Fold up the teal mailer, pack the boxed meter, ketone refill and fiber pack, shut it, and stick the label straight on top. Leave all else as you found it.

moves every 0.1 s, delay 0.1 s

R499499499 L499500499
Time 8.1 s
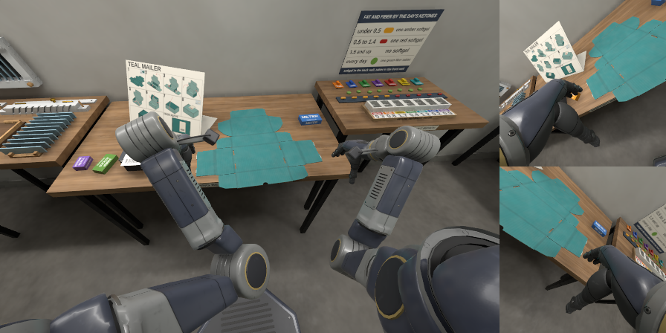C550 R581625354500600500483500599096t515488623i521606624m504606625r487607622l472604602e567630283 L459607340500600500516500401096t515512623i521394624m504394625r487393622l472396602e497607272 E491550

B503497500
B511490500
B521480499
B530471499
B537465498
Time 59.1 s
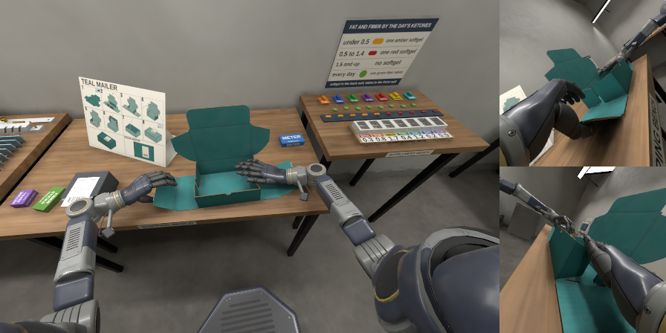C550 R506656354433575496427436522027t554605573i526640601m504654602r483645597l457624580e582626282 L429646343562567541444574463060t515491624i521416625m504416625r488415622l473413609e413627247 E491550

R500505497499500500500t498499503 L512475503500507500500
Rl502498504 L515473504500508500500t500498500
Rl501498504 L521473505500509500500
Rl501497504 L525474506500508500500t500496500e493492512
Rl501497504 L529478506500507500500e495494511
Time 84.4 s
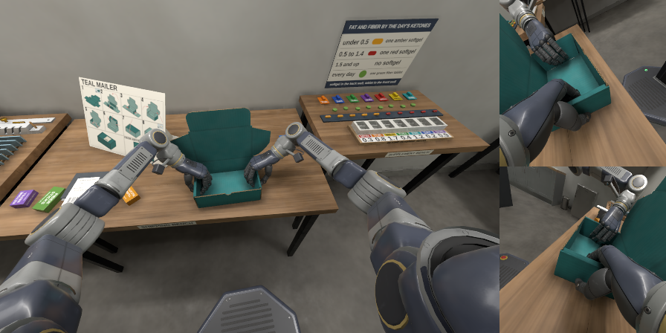C550 R509652355485593468403480487012t517535622i521561624m505564623r488569621l472568609e578601313 L454654347498596472401494486006t516465624i520445625m504444624r487434619l473437609e408599288 E491550

R499508498499501499500t501515495i500489497m500498500 Lt502484494i500509497
Rt501516494r500498500l501498500
Rt501517494i499488496m500498500l501498500
Rt501518493r500499500
Ri499488495r500498500l500498500
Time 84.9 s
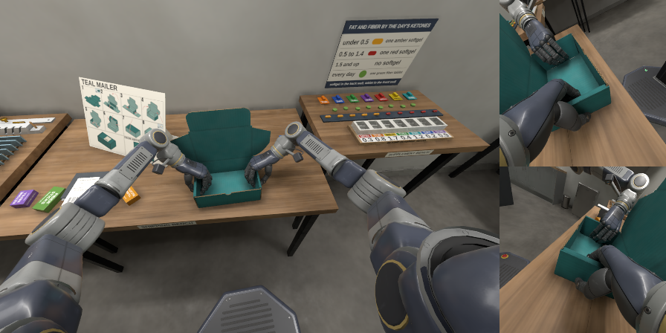C550 R509652355486594468403481487009t517536622i521560625m505561623r488566621l473565609e578601313 L454654347498596472401494486006t516465624i521446625m504444624r487434619l473437609e408599288 E491550

Rt501519492i500487495r500497500
R498508498t501520491m500498499l500498500
R498507498t501521491i499487495r500497499
R498503498499501501500t501522491i499486495r500497499l500498499
R498499498l500498499
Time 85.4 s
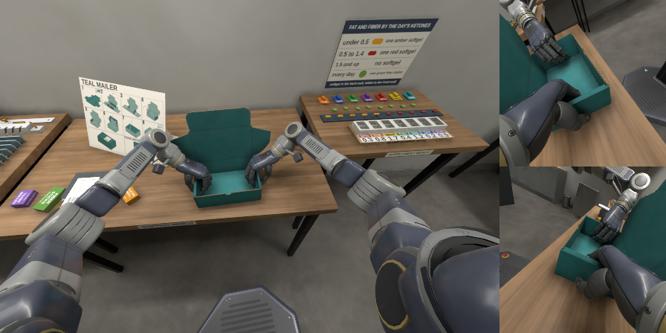C550 R509652355486594468403481486008t517537621i522559624m505560623r488563621l472563609e578601313 L454654347498596472401494486006t516465624i521446625m504444624r487434619l473437609e408599288 E491550

R498498498
R498499498r500499500
R498502498t502522490l500500501
R498505498
R498507498r500499500
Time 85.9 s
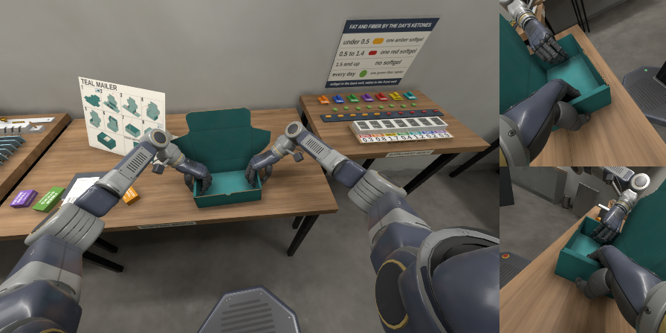C550 R509652355486594468403481486008t517537622i522559625m505560623r488560620l472562609e579601312 L454654347498596472401494486006t516465624i521446625m504444624r487434619l473437609e408599288 E491550

R498509498498501500500l501499500
Rr500499500
Rr500499500
Rt501521491r500499500
hold
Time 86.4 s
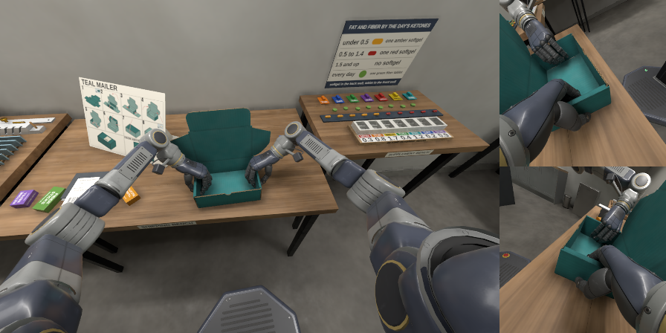C550 R509652355486594468403481486006t518538621i522558624m505560622r488559620l473562609e578601313 L454654347498596472401494486006t516465624i521446625m504444624r487434619l473437609e408599288 E491550

Rr500499500
R497509498t500518492i499489495
R497510498t500512496i499492497m500502501
R497512498497501499500t499509497i499495498m500503501
R497516498t499506499i499496499
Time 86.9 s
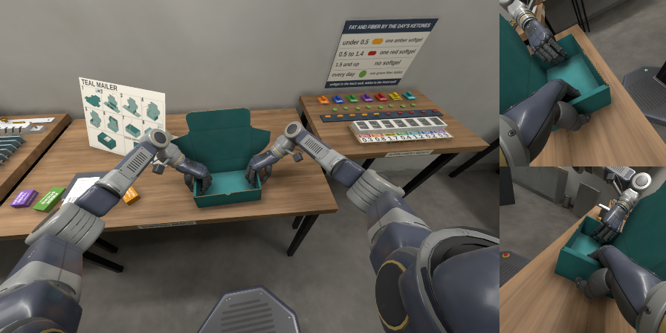C550 R509652356486594469403481485006t518538621i522557624m505559622r488558620l473562609e578601313 L454654348498596472401494486006t516465624i521446625m504444624r487434619l473437609e408599289 E491550

R497520497496501498500t498504499i499498499m500503501r500501501
R498523497495501497500t498504499e490502504
R499523497t498504499i499500500
R500522497493501497500t498504499i500501500 Lt503483494i499510496r500495503
Rt498504499m500501500
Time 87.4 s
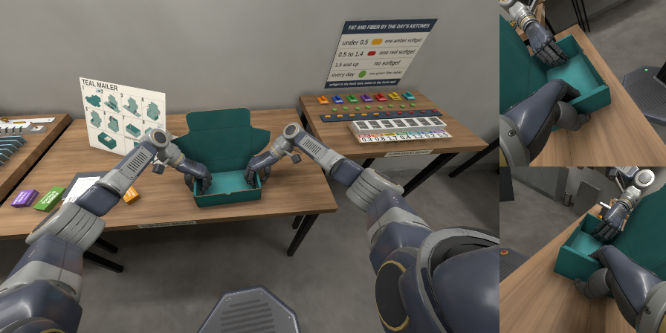C550 R508654357487595471403482485011t518534623i520556623m505564624r488559621l472561609e577601315 L454654348498596473401494486006t516465624i521446625m504444624r487434620l473437609e408599290 E491550

Rt498504499
R500521496t498504499
R500521496491500496500t498504499r499502501
Rt498504499i500501501
Rt498505499i500499501m500499501
hold
R500520496r500503501 Lt503487496i500507497r500497502
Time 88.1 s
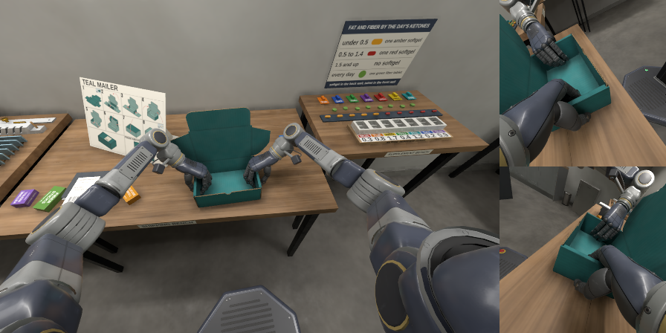C550 R508654357486595473403482485013t518533623i521557624m504565624r488558620l472561609e578601315 L454654348498596473401494486006t516465624i521446625m504444624r487434620l473437609e408599290 E491550

R500516496t498496501i500509502m499507501r499511503l500508501 L500504498t501496499i500503499r500499501
R500511496t497478503i500525503m499518502r499525503l499521501 L500503498t500501500i500499500m500499500r500499500l500499500
R500508496t498468501i500532502m500525501r499532502l499528499 L500502498t500502500i500498500m500497500r500497500l500497500
R500505496t499469500i500530499m500525499r500525500l501523497 L500501498t500503500i500497500m500496500r500496501l500496500
R501504496t498466498r501515499l502514497 Lt500504500i500496500m500495500r500494501l500495500
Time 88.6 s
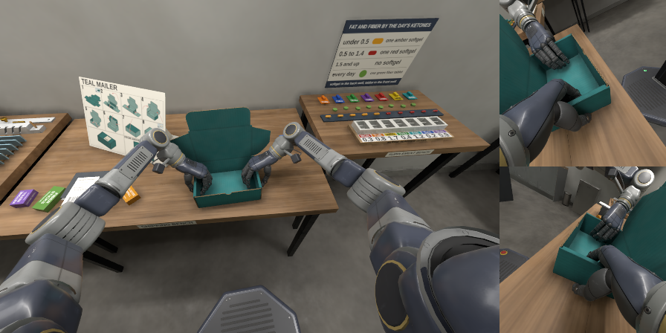C550 R508653356487595470403483486049t517520625i521583627m504585627r487586623l471585610e578601314 L454653347498596471401494486010t516467624i521443625m504442624r487434619l473436609e408599289 E491550

R501504497t498470496m500508499r501508499l502507498 L500500498t500512500i500483500m500488501r500487502l500489500
R502503497t497475495l501505498 L501499498t499519500i500473499m500482501r500475502l500485500
R502500497t497484495 L502496498t499520500i500477500m500478501r501466501l500481500
R501490497t499502500 L502489499i500486500r501469499
R500478498t500511503 L501479499t500507500r501477497
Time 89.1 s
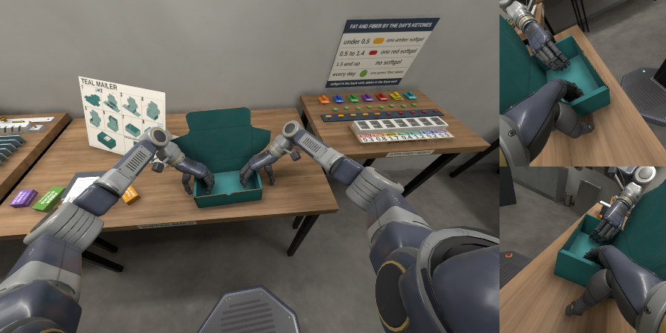C550 R509652355490594466402484486096t515484621i521596625m504596625r488596622l472597606e578600314 L454652346498595470401493486055t515488624i521417625m504419625r488405621l472415610e408599288 E491550

R500465499t500512503e507485504 L500468498i500499500r499501500
R502456498500501500500e511482504 L499460497500499500500r499512502
R512456494500505499500t500504501e521486497 L494456497502497498500r499516502
R523461491501510498500 L487457495505494496500r500512501
R536474488502515497500 L478466492509489493500r500509500
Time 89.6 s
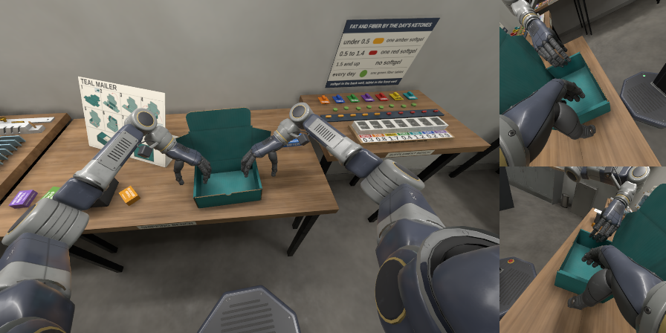C550 R512632353489594466401486492084t515497624i521596625m504596625r488597622l473597606e585593313 L453632345500596473402495483063t515492624i521414625m504415625r487407621l473411609e404593287 E491550

R545487485502518496500 L471476490512485490500e473514458
R549494484502520495500 L467482488514483489500e477519452
R549496488502522495500 L467484488514483490500
R542499503502523495500e525499467 L468487489513483490500
R533502520502523494500e515494483 L470488491512484491500
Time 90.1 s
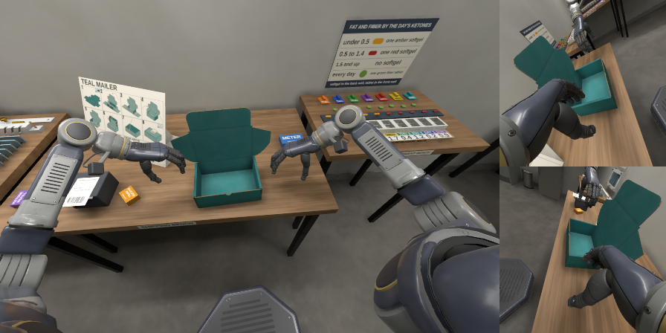C550 R537626348486596476404493529084t515497625i521596625m504596625r488597622l473597606e607596293 L437620342522598500412520457063t515492624i521414625m504415625r488414621l473411609e391601265 E491550

R522505536503522494500e504492501 L473490492511487492500
R513507546503522495500e497492512 L477492492510489493500
R509507549503521495500 L482492494508490494500
R508507549503520495500 L486494495506492495500
R508506549503520495500 L492497496
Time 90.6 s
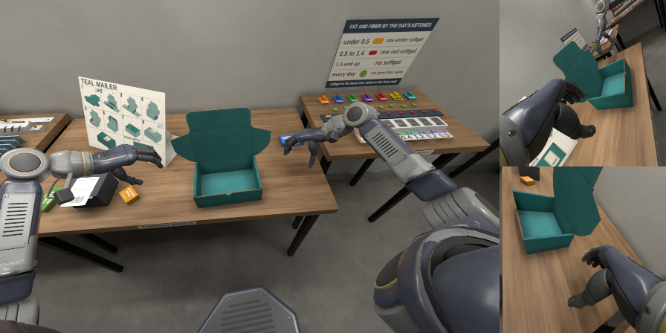C550 R546629368487598485422499562084t515497625i521596625m504596625r488597622l473597606e609591293 L425615339532592523427539444063t515492624i521414625m504415625r488414621l473411609e394612247 E491550

R508507549503521494500e486488524
R508507550503521494500e484486525
R507507550504520495500e480488526
R507506548504520495500e476489527 L501500499500500500500
R506506546503519495500e472489527
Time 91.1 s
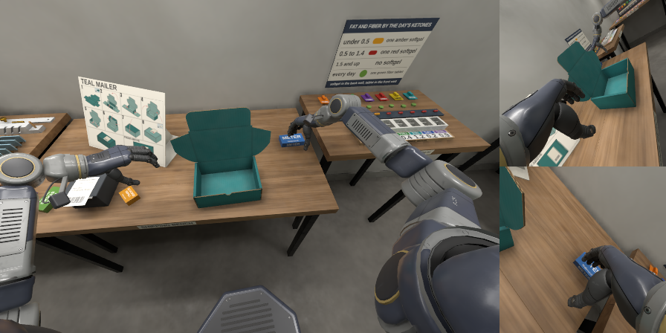C550 R551633396492599493451502587084t515497625i521596625m504596625r488597622l473597606e601586306 L423614338533591526430542443063t515492624i521414625m504415625r488414621l473411609e395614245 E491550

R505505541503517495500
R505504536503515496500 L500499499
R504503529503513497500
R502503522502510497500
R501501512
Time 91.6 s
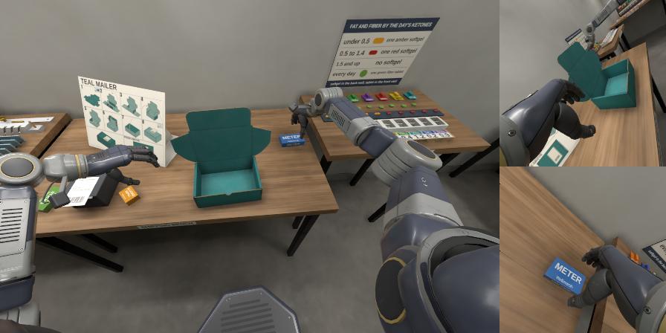C550 R555636419499600499483501598084t515497625i521596625m504596625r488597622l473597606e586580318 L424614338533591527430542443063t515492624i521414625m504415625r488414621l473411609e395613244 E491550

hold
hold
R500500498
hold
hold
R500500499
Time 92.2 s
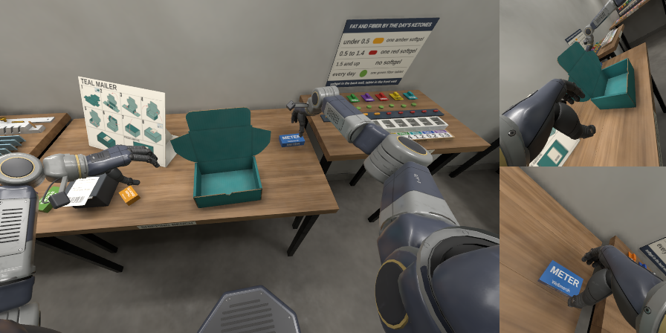C550 R555636421500600500485500599084t515497625i521596625m504596625r488597622l473597606e582580320 L424614338533591527430542443063t515492624i521414625m504415625r488414621l473411609e395613244 E491550

L500499498
R500500498
hold
hold
hold
R497507498t500501500i500499500m500499500r500497500l500498501
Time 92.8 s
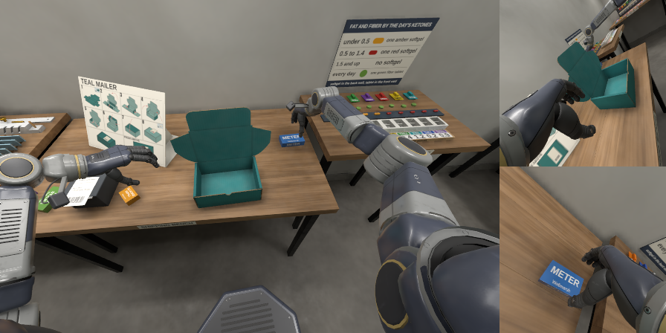C550 R555636421500600500485500599084t515497625i521596625m504596625r488597622l473597606e582580320 L424614338533591527430542443063t515492624i521414625m504415625r488414621l473411609e395614244 E491550

R492515497t500506501i500497500m500498500
R489521496t500501500i500499500m500499500
R489524496t500505500i500498500m500498500
R493524497t500500499i500499500
R497521498t500501500i500498500e491506501
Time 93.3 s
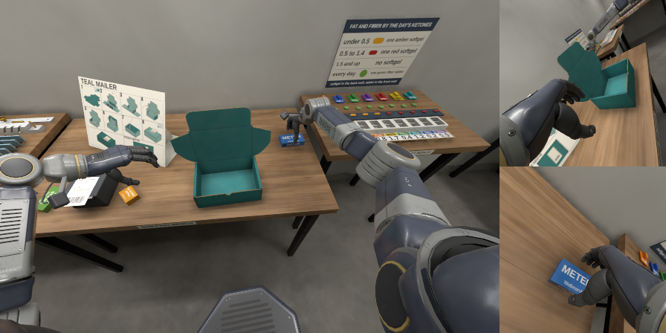C550 R551647420500600499485501599077t515502625i521593625m504594625r488594622l473595607e580584320 L424614338533591526430542443063t515492624i521414625m504415625r488414621l473411609e395614244 E491550

R499517498t500498500i501500500
R500512498
R500506498i500501500
hold
hold
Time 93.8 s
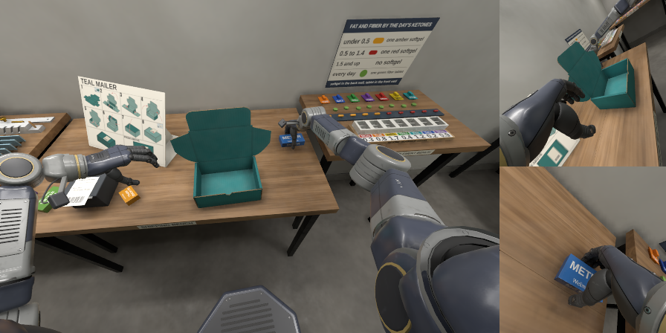C550 R550654420500600500485500599078t515500625i521593625m504594625r488594622l473595607e577587320 L424614338533591527430542443063t515492624i521414625m504415625r488414621l473411609e395614244 E491550

hold
hold
hold
R501498499
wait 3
Rt500503500i500495500m500495500r500495500l500496502
hold
Rt500503500i500495500m500495500r500495500
Rt500503500i500495500m500495500r499495500l500494501
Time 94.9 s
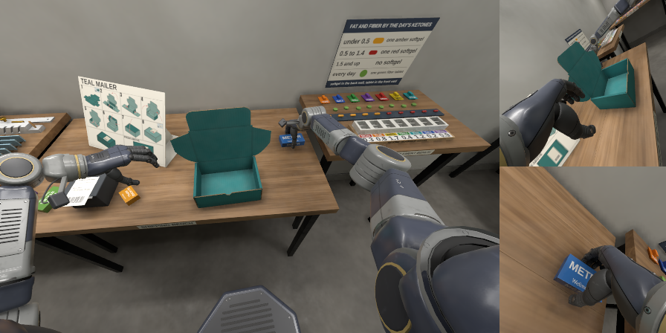C550 R550654420500600500485500599072t515502625i521590625m504590625r488590622l472592608e577587320 L424614338533591527430542443063t515492624i521414625m504415625r488414621l473411609e395614244 E491550

Rt500503500i500495500m500495500r499495500l500493501
Rt500503500i500495500m500495500r500495500l500494500
Rt500503500i500495500m500495500r500495500l500496500
Rt500503500i500495500m500495500r500495500l500496500
Rt500504500i500495500m500495500r500495500l500495500
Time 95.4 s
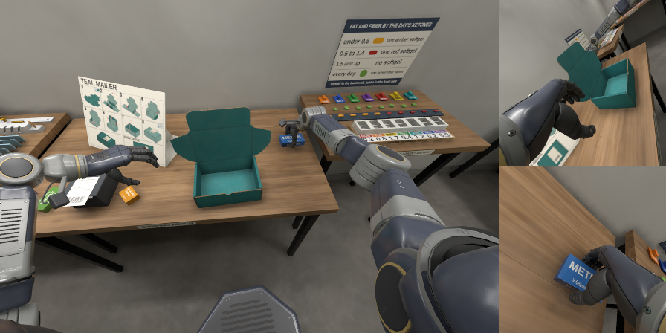C550 R550654420500600500485500599061t515506625i521583625m504583625r487583622l473583609e577587320 L424614338533591527430542443063t515492624i521414625m504415625r488414621l473411609e395614244 E491550

Rt500504500i500495500m500495500r500495500l500495500
Rt500499500i500495500m500495500r500495500l500496500
Rt500502500i500499500m500500499r500495500l500497500
Rt500508500i500498500r500499500
Rt500514499i500497499m500500499
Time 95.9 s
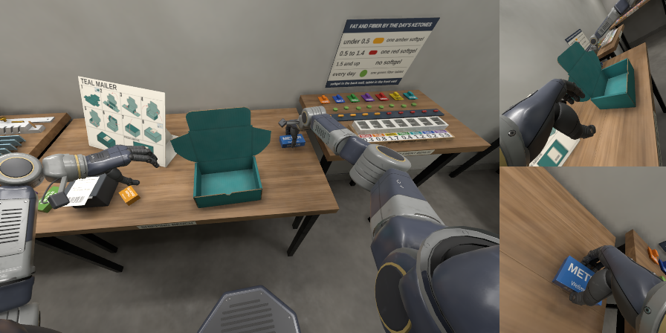C550 R550654420500600500485500599056t515506625i521577626m504577625r487576622l472577609e577587320 L424614338533591527430542443063t515492624i521414625m504415625r488414621l473411609e395614244 E491550

R500492498t500514499i500496499m500498500r500499500
R500481498t500513499i500493499m500496500
R499470492m500495500
R497466479l500499500
R495470465t499512499r501497499
